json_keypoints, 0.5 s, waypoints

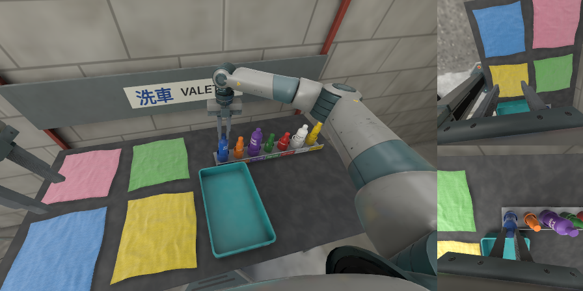R 639 -146 164, -11 2 -99, -14 -99 0, 21. L 373 310 343, 0 -14 -99, 100 1 0, 61. Base. Head -12 48. Camera 133 -15 685, 65 -14 -74, -21 -98 0
{"right": {"points": [652.0, -147.9, 283.6, 642.1, -125.4, 164.4, 636.4, -166.2, 164.3]}, "left": {"points": [373.2, 327.7, 461.8, 414.0, 310.7, 343.1, 332.9, 310.2, 343.0]}, "base": [0.0, 0.0, 0.000], "head": [-0.209, 0.837]}

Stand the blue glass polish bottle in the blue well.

{"right": {"points": [651.7, -148.5, 269.4, 641.3, -129.0, 150.1, 636.4, -164.0, 150.1]}, "left": {"points": [373.3, 327.6, 461.8, 414.1, 310.8, 343.0, 333.0, 310.3, 342.9]}, "base": [-0.1, 0.1, 0.000]}
